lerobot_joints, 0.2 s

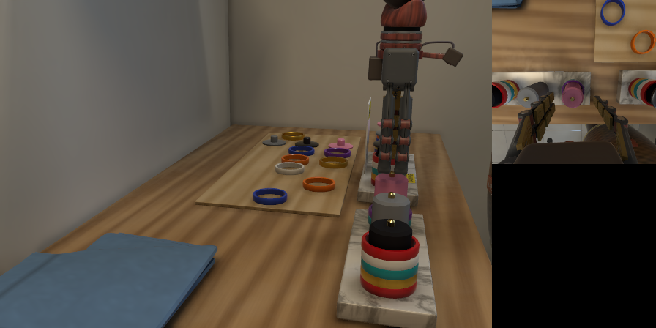R joints -24 3 41 110 0 25 27, 414 172 148, 1 0 -100, -6 -100 0, 84. Torso joints 314. Base. Camera 505 1030 372, 17 -95 -27, -98 -18 -1
{"j1.pos": -24.0, "j2.pos": 3.1, "j3.pos": 40.9, "j4.pos": 110.2, "j5.pos": 0.3, "j6.pos": 25.2, "j7.pos": 27.0, "grip.pos": 64, "t1.pos": 313.8, "forward.pos": 0.0, "left.pos": 0.0, "turn_left.pos": 0.0}

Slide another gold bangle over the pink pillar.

{"j1.pos": -19.7, "j2.pos": 3.7, "j3.pos": 39.3, "j4.pos": 108.6, "j5.pos": 0.1, "j6.pos": 28.3, "j7.pos": 18.4, "grip.pos": 64, "t1.pos": 313.7, "forward.pos": 0.0, "left.pos": -0.1, "turn_left.pos": 0.0}
